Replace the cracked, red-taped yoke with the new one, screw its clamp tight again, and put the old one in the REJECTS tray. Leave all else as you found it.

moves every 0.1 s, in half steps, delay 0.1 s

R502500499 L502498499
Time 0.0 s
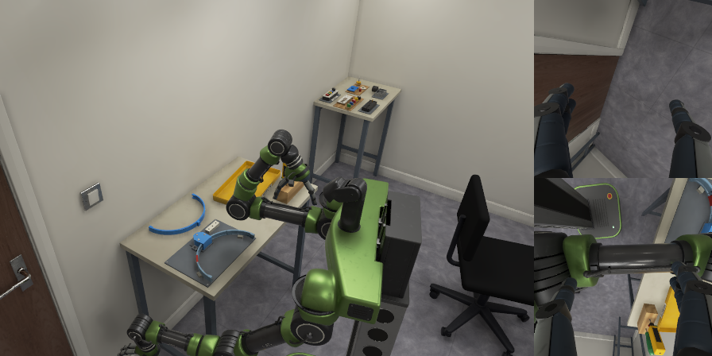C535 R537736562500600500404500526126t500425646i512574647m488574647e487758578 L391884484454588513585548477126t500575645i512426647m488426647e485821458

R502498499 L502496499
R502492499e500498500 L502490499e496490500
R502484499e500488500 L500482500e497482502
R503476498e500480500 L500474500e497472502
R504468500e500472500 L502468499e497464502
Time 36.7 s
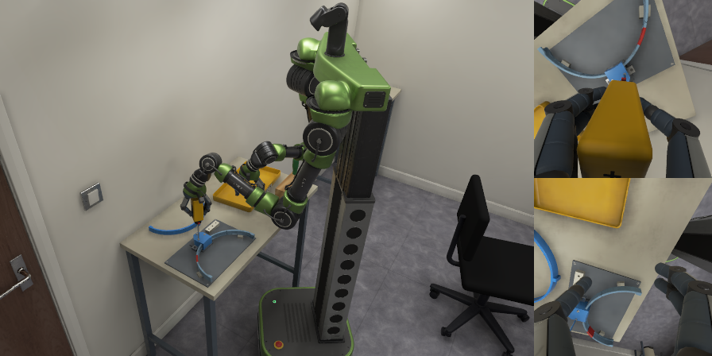C535 R492780624500600500599500488087t500447646i512552646m488552646e573743677 L441771579501600503408502460034t500524643i512472646m488472646e530746553

hold
L503518495
L503518497
L503518497
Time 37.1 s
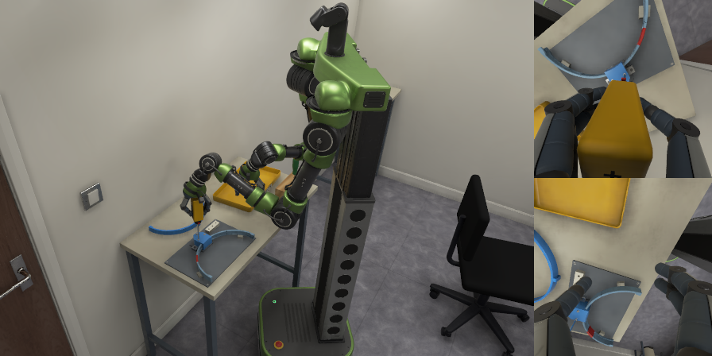C535 R492780624500600500599500488087t500447646i512552646m488552646e573743677 L441771579501600503408502460034t500524643i512472646m488472646e530746553

hold
hold
hold
hold
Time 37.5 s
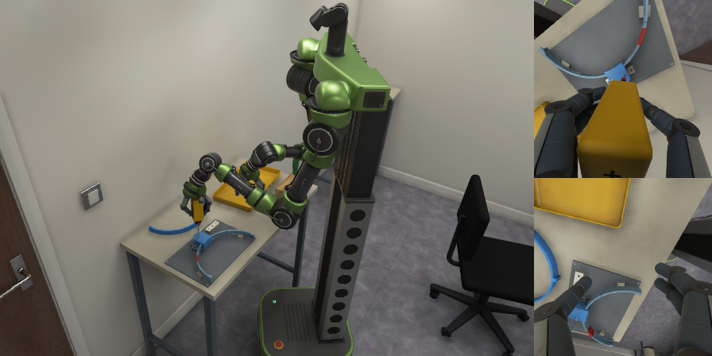C535 R492780624500600500599500488087t500447646i512552646m488552646e573743677 L441771579501600503408502460034t500524643i512472646m488472646e530746553

hold
hold
hold
hold
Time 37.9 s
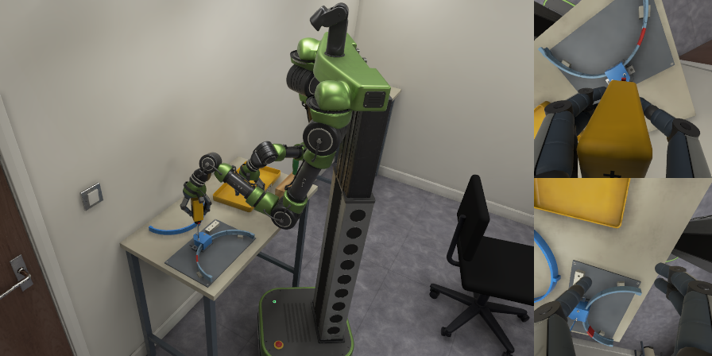C535 R492780624500600500599500488087t500447646i512552646m488552646e573743677 L441771579501600503408502460034t500524643i512472646m488472646e530746553

hold
L503518497
hold
hold
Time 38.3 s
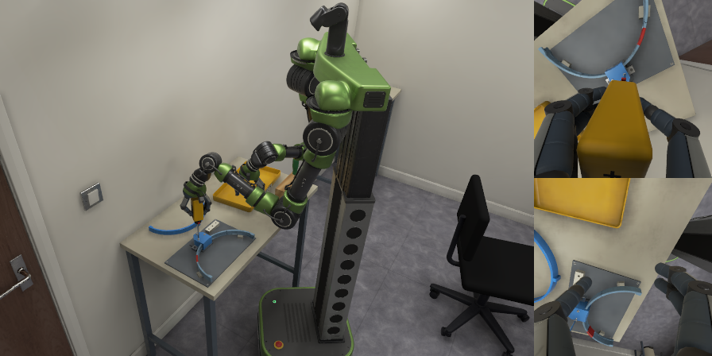C535 R492780624500600500599500488087t500447646i512552646m488552646e573743677 L441771579501600503408502460034t500524643i512472646m488472646e530746553

hold
hold
hold
hold
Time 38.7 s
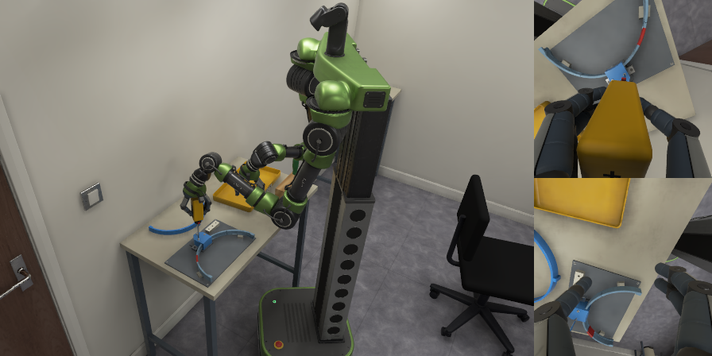C535 R492780624500600500599500488087t500447646i512552646m488552646e573743677 L441771579501600503408502460034t500524643i512472646m488472646e530746553

hold
L503504497
L503490497
L503478497
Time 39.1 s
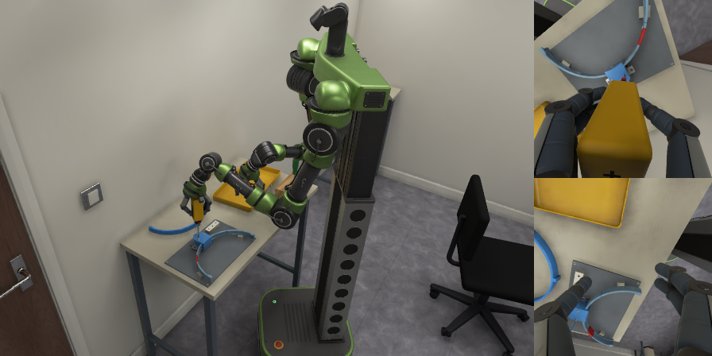C535 R492780624500600500599500488087t500447646i512552646m488552646e573743677 L441770579502600503408502460035t500524643i512472646m488472646e530746553

L504468499
L511468514
L523478530
L529492541
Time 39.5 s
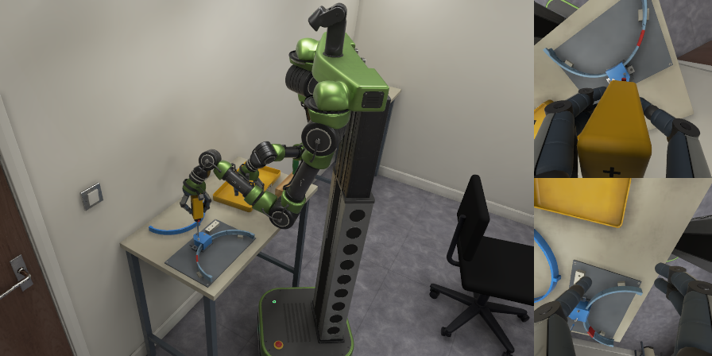C535 R492780624500600500599500488087t500447646i512552646m488552646e573743677 L441767579502600502408503460035t500524643i512472646m488472646e529746554

L530504543
L521514532
L513520520
L506516509
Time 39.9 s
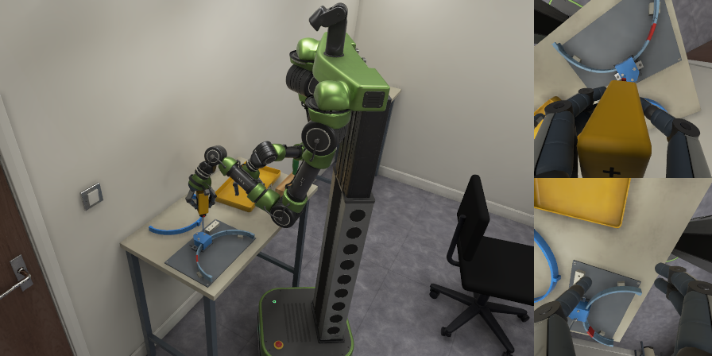C535 R492780624500600500599500488087t500447646i512552646m488552646e573743677 L446767586502600502408502460035t500524643i512472646m488472646e531746555

L504510501
L504502499
hold
hold
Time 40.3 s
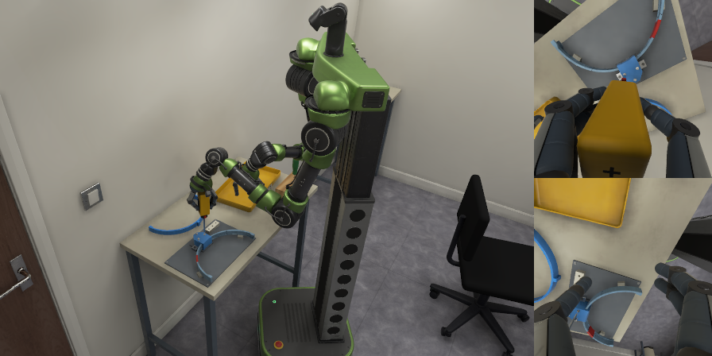C535 R492780624500600500599500488087t500447646i512552646m488552646e573743677 L446770587502600502408503460035t500524643i512472646m488472646e532746555

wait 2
L502500500
L502506500
L504510499
L504514499
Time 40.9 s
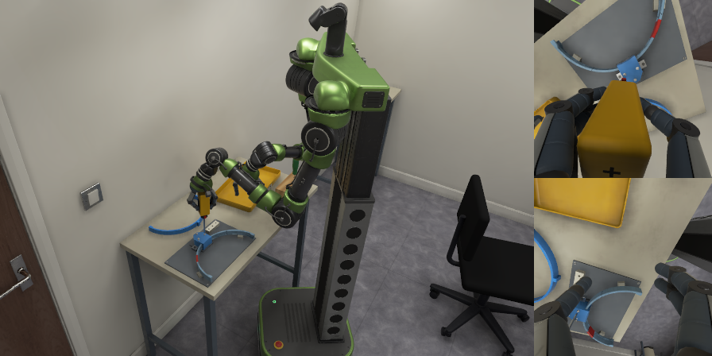C535 R492780624500600500599500488087t500447646i512552646m488552646e573743677 L446770587502600502408503460035t500524643i512472646m488472646e532746555

L504514499
L504516499
L504518499
hold
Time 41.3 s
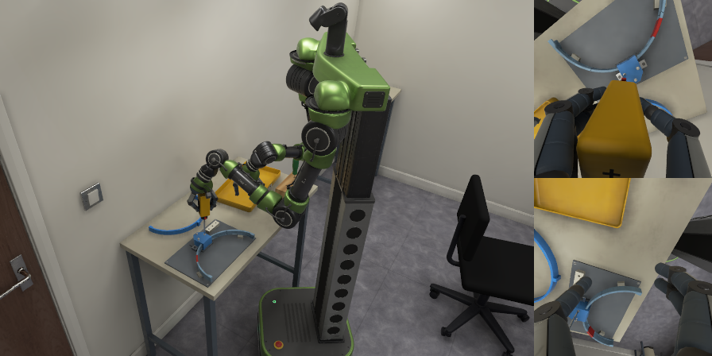C535 R492780624500600500599500488087t500447646i512552646m488552646e573743677 L446771587501600503408502460035t500524643i512472646m488472646e533747555

hold
hold
hold
L503518497
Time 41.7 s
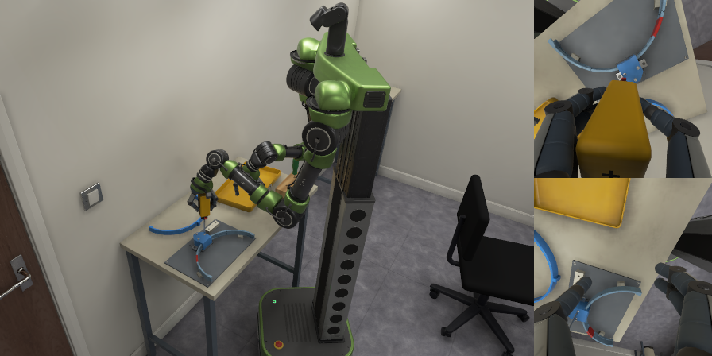C535 R492780624500600500599500488087t500447646i512552646m488552646e573743677 L446772587501600503408502460035t500524643i512472646m488472646e533747555

hold
L503516497
hold
hold
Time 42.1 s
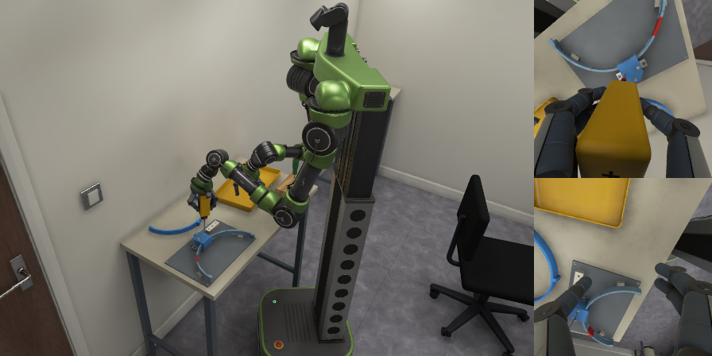C535 R492780624500600500599500488087t500447646i512552646m488552646e573743677 L446772587501600503408502460034t500524643i512472646m488472646e532747555

L503518495
hold
hold
L503518497
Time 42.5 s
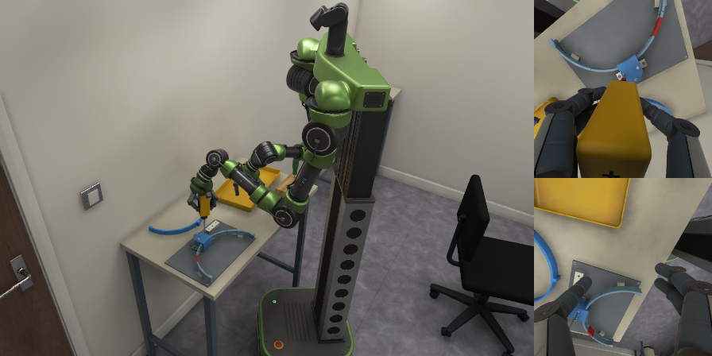C535 R492780624500600500599500488087t500447646i512552646m488552646e573743677 L446771587501600503408502460034t500524643i512472646m488472646e532747555

L503518497
L503516497
hold
L503518497
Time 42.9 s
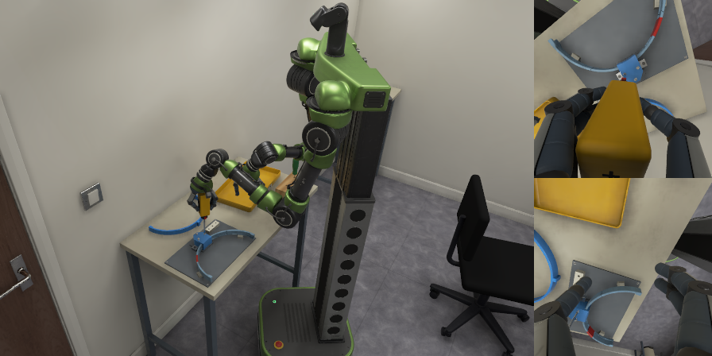C535 R492780624500600500599500488087t500447646i512552646m488552646e573743677 L446771587501600503408502460034t500524643i512472646m488472646e532747555

hold
hold
L503518497
hold
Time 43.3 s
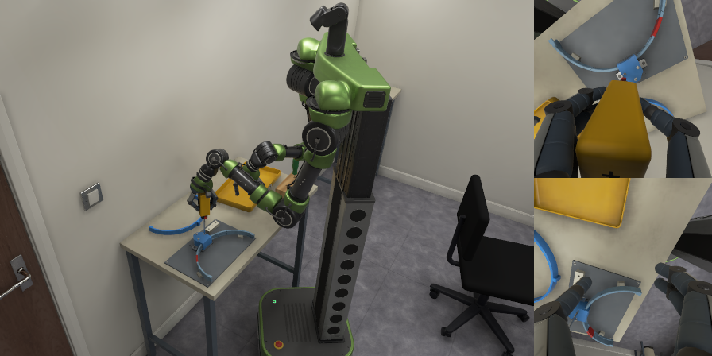C535 R492780624500600500599500488087t500447646i512552646m488552646e573743677 L446771587501600503408502460034t500524643i512472646m488472646e532747555

L503518495
hold
L503518495
hold
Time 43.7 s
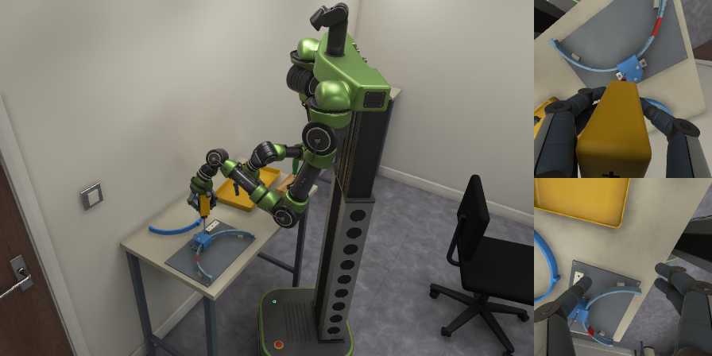C535 R492780624500600500599500488087t500447646i512552646m488552646e573743677 L446771587501600503408502460034t500524643i512472646m488472646e532747555

L503518497
L503516497
hold
hold
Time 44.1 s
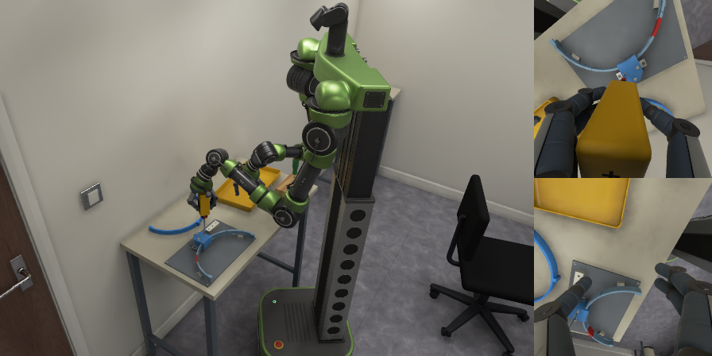C535 R492780624500600500599500488087t500447646i512552646m488552646e573743677 L446771587501600503408502460034t500524643i512472646m488472646e532746555

hold
hold
hold
hold
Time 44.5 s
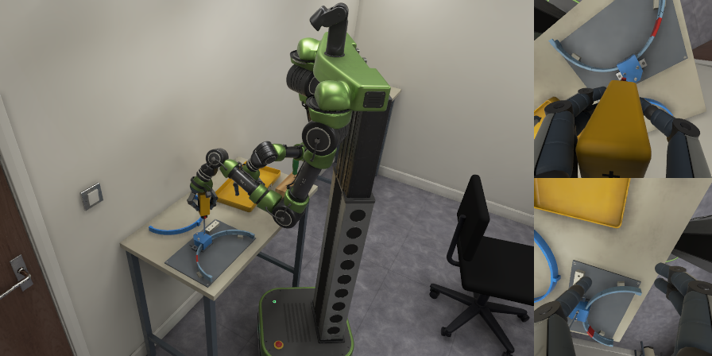C535 R492780624500600500599500488087t500447646i512552646m488552646e573743677 L446771587501600503408502460034t500524643i512472646m488472646e532746555

hold
hold
L503504497
L503490497
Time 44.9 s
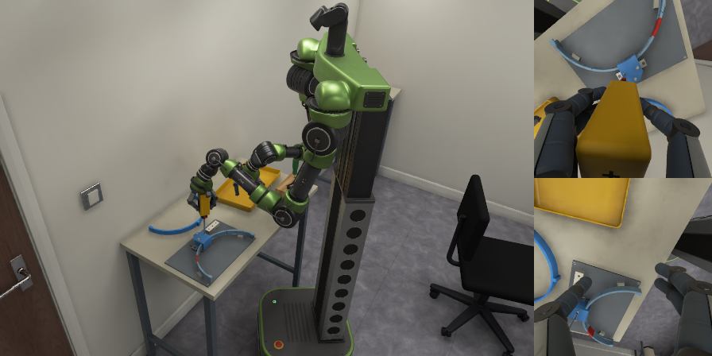C535 R492780624500600500599500488087t500447646i512552646m488552646e573743677 L446771587501600503408502460034t500524643i512472646m488472646e532746555

L503478497
R497500495 L503464495
R481506480500506500500 L505448487500498500500
R459512462500512500500 L508440470500496500500
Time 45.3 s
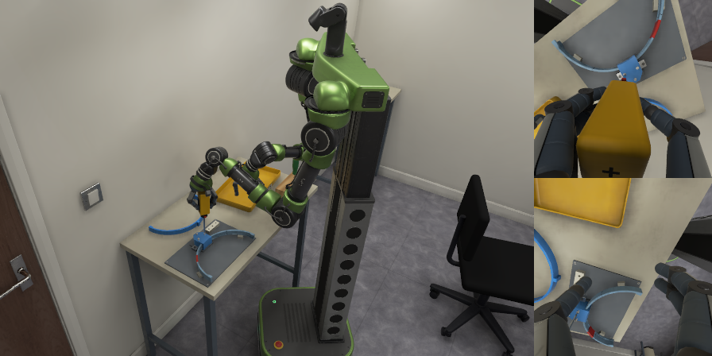C535 R491780623500600500599500488087t500447646i512552646m488552646e572743676 L446767587502600502408503460035t500524643i512472646m488472647e531746555

R434518441500518500500 L511454436500492500500
R417522428500522500500 L512474405500488500500
R409526420500522500500 L515492382498486500500
R408526418500524500500 L517496373498484500500
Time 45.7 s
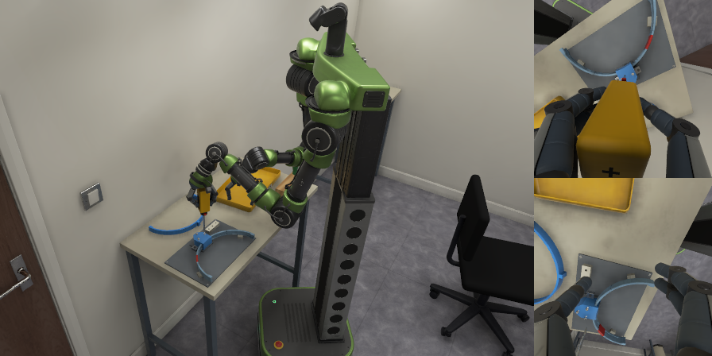C535 R482783616500600500598500479087t500447646i512552646m488552646e562748667 L448760578502600502410503456035t500524643i512472646m488472647e531746553

R410526417500524502500 L519498373498484500500
R411524419500524502500 L520498375498484502500
R409524422500524502500 L518498377498484502500
R409524422500524500500 L518498377496484501500
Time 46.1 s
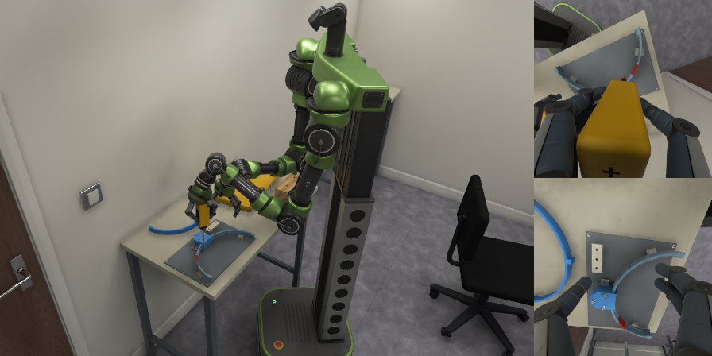C535 R465788602500600500594500466087t500447646i512552646m488552646e545750652 L450760556501600502415502448035t500524643i512472646m488472647e536748547

R409526422500524500500 L516498378498484500500
R412528423500522500500 L518498375498484500500
R430536442500518502500 L518498375498484500500
R455542461498512502500 L519496379496484501500
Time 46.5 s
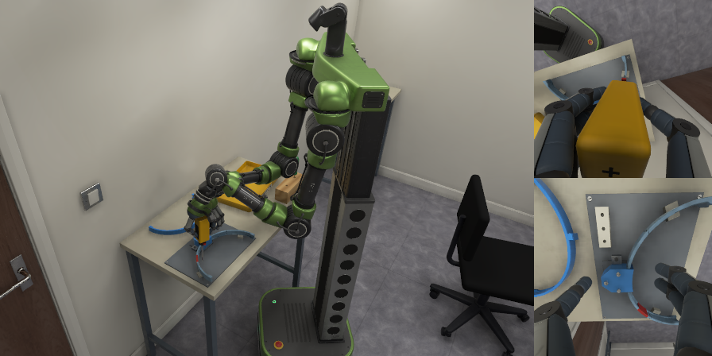C535 R449792588501600501588499452087t500447646i512552646m488552646e528747637 L452761535500600502420501440035t500524643i512472646m488472647e540749543

R480536482 L518496394496486501500
R492522493 L516496413496488501500
L510496444498492500500
R500502502
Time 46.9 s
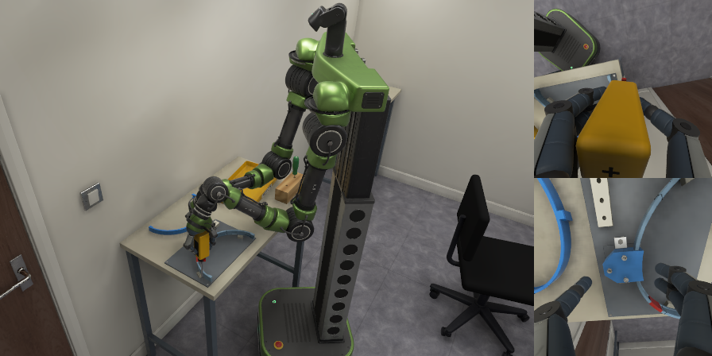C535 R442799583500600500585500448087t500447646i512552646m488552646e522744631 L454761515500600501425501433035t500524643i512472646m488472647e541749540

R500500502500502500500
hold
R502498502
hold
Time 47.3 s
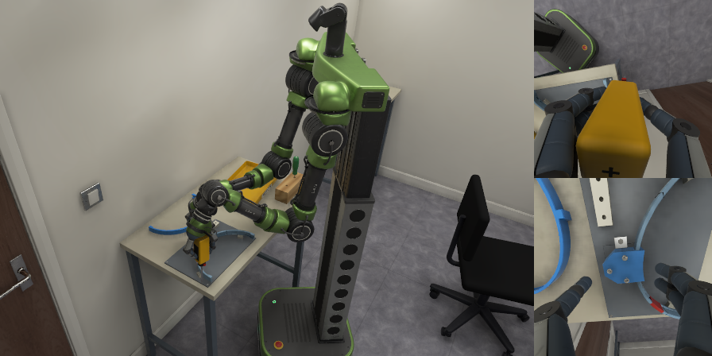C535 R442799583500600500585500447087t500447646i512552646m488552646e522744631 L455761511500600500427500432035t500524643i512472646m488472647e540749540

hold
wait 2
R501500506 L501496506
hold
hold
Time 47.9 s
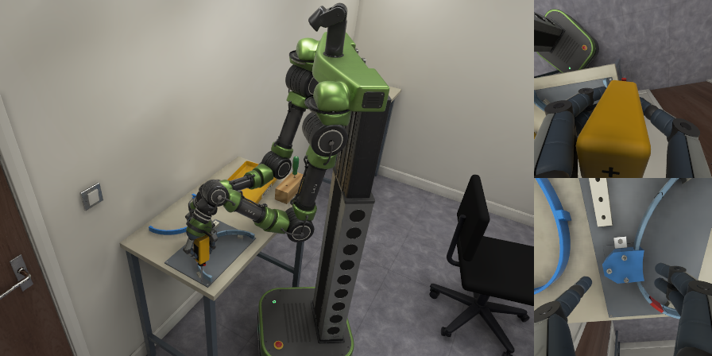C535 R442799583500600500585500447087t500447646i512552646m488552646e522744631 L455761512500600500427500432035t500524643i512472646m488472647e540749540

L503496503
R502498502
hold
R502500502t500503500i500497500m500497500
R503516503t500506500i500495500m500495500
R503534503t500502500i500498500m500498500
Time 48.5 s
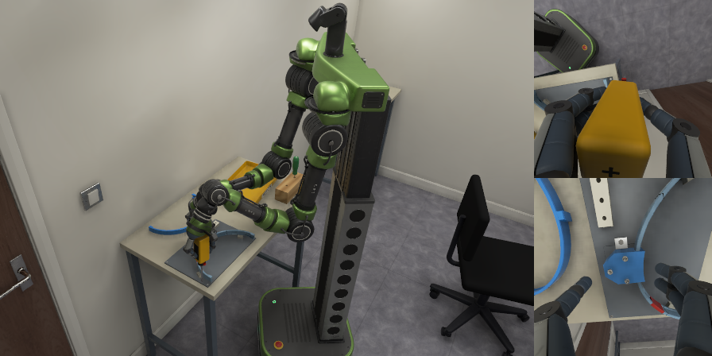C535 R442799583500600500585500447087t500447646i512551646m488551646e522744631 L455761512500600500427500432035t500524643i512472646m488472647e540749540

R503548503
R503548503t500499500
R502536502
R502520502
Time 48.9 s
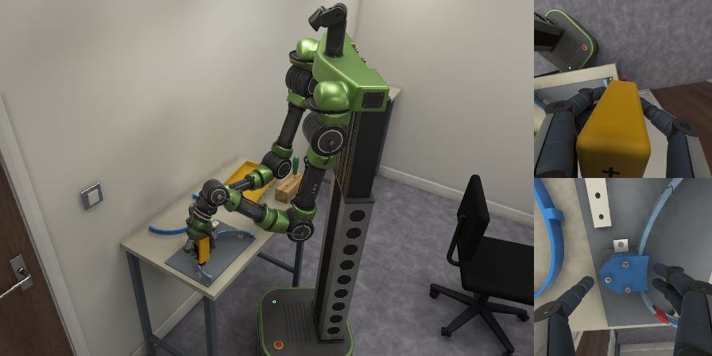C535 R442806583500600500585500447082t500450646i512549646m488549646e522744631 L455761512500600500427500432035t500524643i512472646m488472647e540749540

hold
hold
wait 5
Rt500505500i500495500m500495500
hold
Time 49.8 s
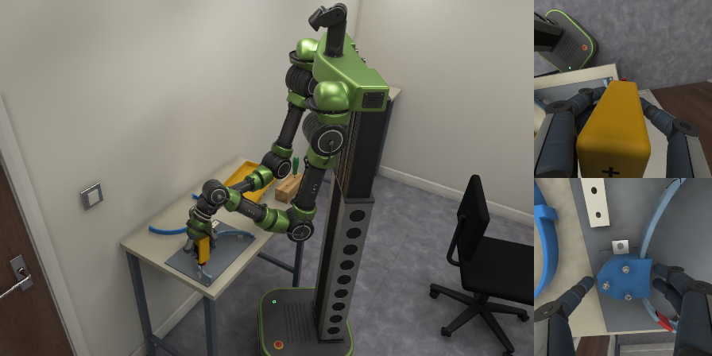C535 R442809583500600500585500447082t500450646i512549646m488549646e522744631 L455761512500600500427500432035t500524643i512472646m488472647e540749540

Rt500505500i500495500m500495500
Rt500505500i500495500m500495500
Rt500505500i500495500m500495500
Rt500505500i500495500m500495500
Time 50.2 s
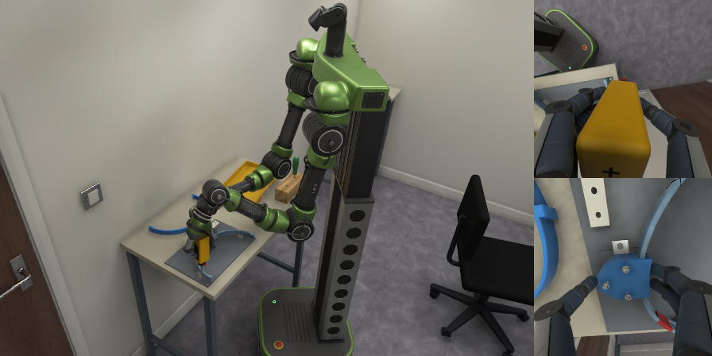C535 R442809583500600500585500447071t500456646i512544646m488544646e522744631 L455761512500600500427500432035t500524643i512472646m488472647e540749540

Rt500505500i500495500m500495500
Rt500503500i500498500m500498500
R501490504t500510499i500493500m500493500
R501478504t500516497i500488499m500488499
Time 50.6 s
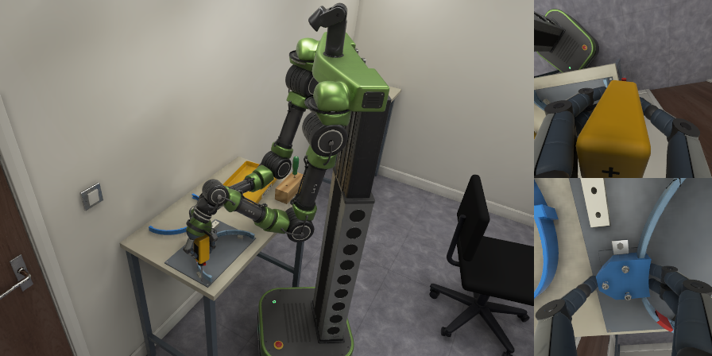C535 R442809583500600500585500447065t500459646i512541647m488541647e522744631 L455761512500600500427500432035t500524643i512472646m488472647e540749540

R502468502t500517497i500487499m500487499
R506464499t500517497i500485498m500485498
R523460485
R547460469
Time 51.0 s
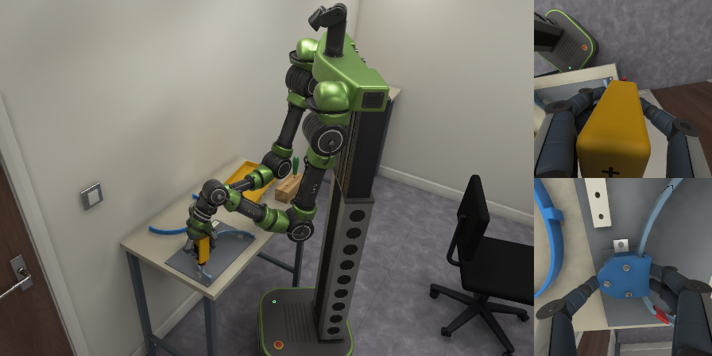C535 R442804583500600500585500447063t500461645i512541647m488541647e522744631 L455761512500600500427500432035t500524643i512472646m488472647e540749540

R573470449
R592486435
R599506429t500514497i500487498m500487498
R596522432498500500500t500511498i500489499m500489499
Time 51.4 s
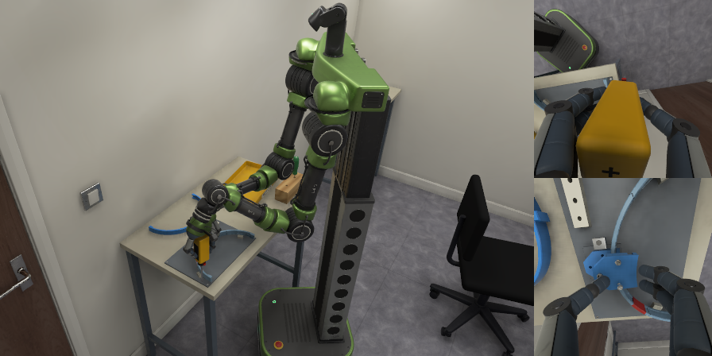C535 R453799575500600500585500447036t500475643i512528645m488528645e526745630 L455761512500600500427500432035t500524643i512472646m488472647e540749540

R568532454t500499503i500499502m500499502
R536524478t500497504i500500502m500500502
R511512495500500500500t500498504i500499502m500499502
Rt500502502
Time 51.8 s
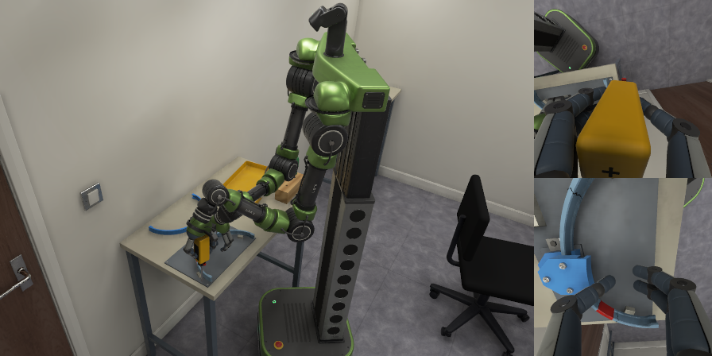C535 R465804566499600500585500447025t500480644i512522646m488522646e529745628 L455761512500600500427500432035t500524643i512472646m488472647e540749540

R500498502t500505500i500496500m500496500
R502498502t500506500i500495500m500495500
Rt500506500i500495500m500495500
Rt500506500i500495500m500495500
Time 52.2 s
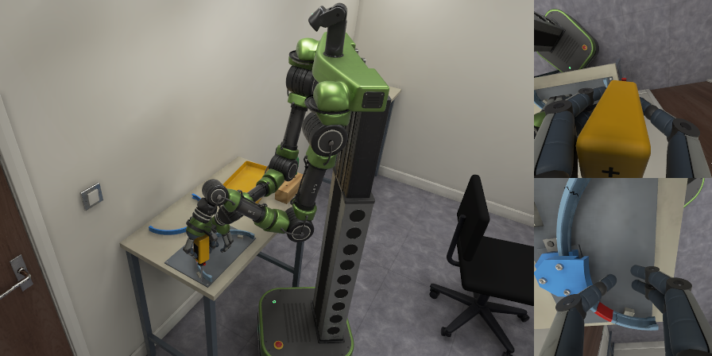C535 R465804566500600500585500447018t500483646i512518646m488518646e529745628 L455761512500600500427500432035t500524643i512472646m488472647e540749540

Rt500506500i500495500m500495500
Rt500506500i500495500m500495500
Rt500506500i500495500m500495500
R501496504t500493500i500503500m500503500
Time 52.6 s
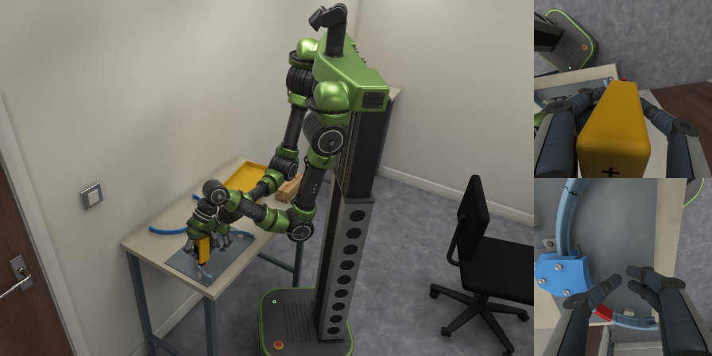C535 R465804566500600500585500447003t500492646i512512647m488512647e529745628 L455761512500600500427500432035t500524643i512472646m488472647e540749540

R501484504t500482500i500513500m500513500
R499472504t500474500i500522500m500522500
R495462507t500473499i500526500m500526500
R490462510500502500500t500473499i500528500m500528500
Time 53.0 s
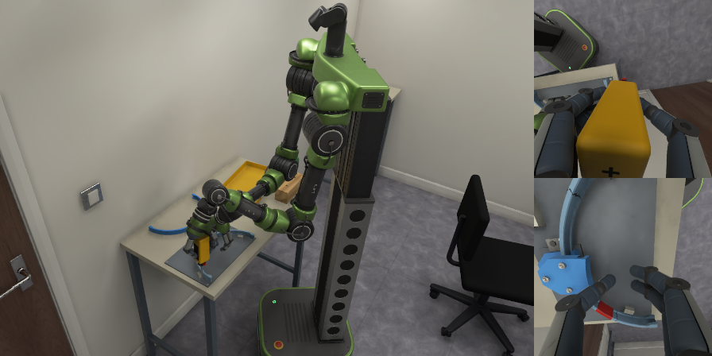C535 R465802566499600500585500447027t500477646i512521647m488521647e529745628 L455761512500600500427500432035t500524643i512472646m488472647e540749540

R483468516t500480500
R476476522500504500500t500488500
R471484525500504500500
R469490527500504500500i500502500m500502500
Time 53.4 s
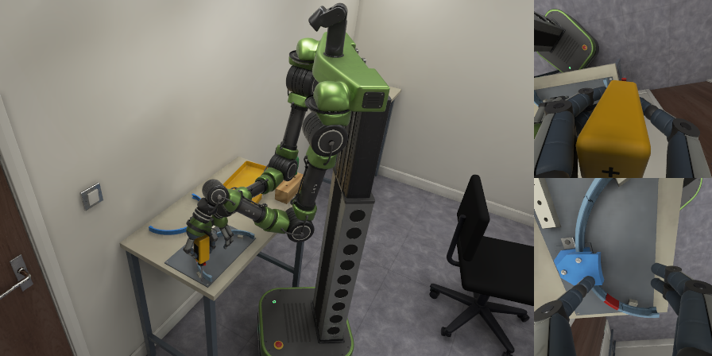C535 R462797568500600500584500446080t500450646i512548647m488548647e528745628 L455761512500600500427500432035t500524643i512472646m488472647e540749540

R467494528500504500500
R467496528500504500500
R467498528500504500500
R467500528500504500500
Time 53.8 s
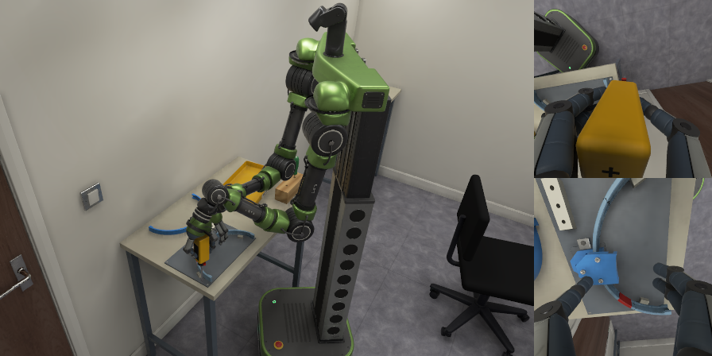C535 R456795572500600500583500444083t500449646i512549647m488549647e526745629 L455761512500600500427500432035t500524643i512472646m488472647e540749540

R467502528500506500500
R471508525
R476518522
R481526516498502502500
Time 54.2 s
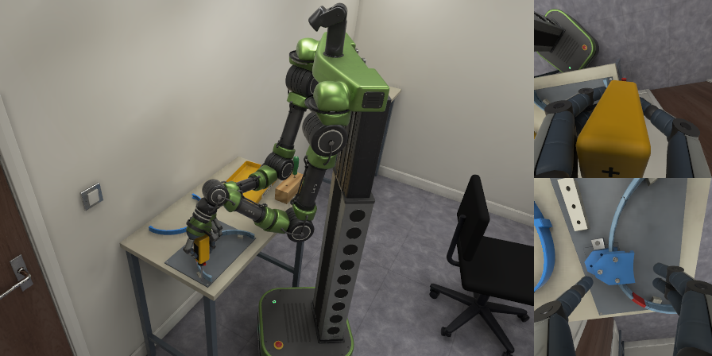C535 R450796577500600500581500442084t500449646i512549647m488549647e524744629 L455761512500600500427500432035t500524643i512472646m488472647e540749540

R490532512
R497532507
R501528504500500500500
R502522502
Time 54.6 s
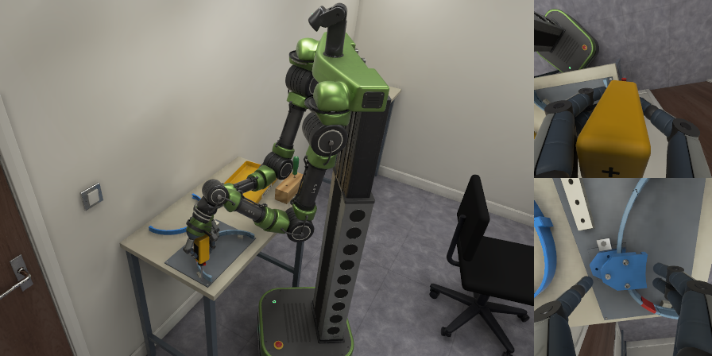C535 R448801579500600500581500441084t500449646i512549647m488549647e523744630 L455761512500600500427500432035t500524643i512472646m488472647e540749540

R502516502
R502514502
hold
R500504502
